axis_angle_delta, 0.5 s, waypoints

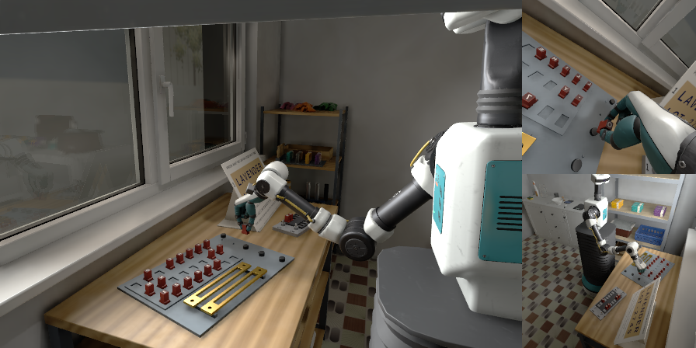R 590 -344 95, 0 0 -100, 96 -29 0, 5, tips 15 32 125, 16 59 126, 6 44 70, -10 41 62, -21 40 56. Base. Camera 217 627 544, 30 -92 -25, -95 -32 2

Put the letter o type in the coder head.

position: -9.2 -18.8 0.2; rotation: 0.12 0.21 -0.97 0.5; gripper: 0.0; thumb: 0.0 0.5 -0.1; index: 0.0 -0.4 -0.1; middle: 0.0 0.0 0.1; ring: 0.0 0.0 0.0; little: 0.0 0.0 0.0
